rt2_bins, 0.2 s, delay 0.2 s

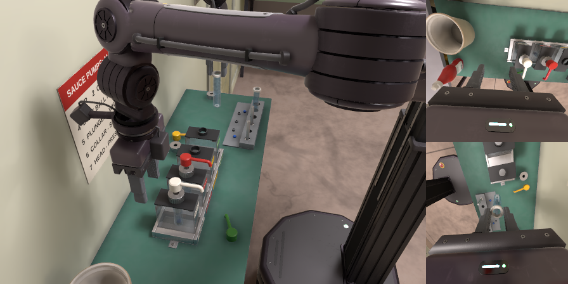R 446 -8 1011, -1 0 -100, 100 -7 -1, 26. L 484 407 993, 0 0 -100, 0 -100 0, 51. Base. Camera 277 792 1434, 17 -76 -63, -98 -22 0

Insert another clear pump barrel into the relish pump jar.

0 133 143 118 128 128 133 255 128 128 128 128 128 128 136 128 128 128
